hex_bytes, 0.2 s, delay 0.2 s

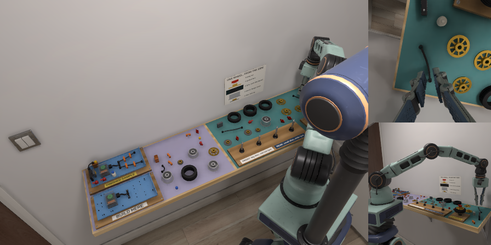R 537 942 1144, -8 100 5, -59 -1 -81, 17. Base. Camera 1005, -8 70 71, 99 11 0

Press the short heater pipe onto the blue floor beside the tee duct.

81F7F88B3800800800E2A800800800
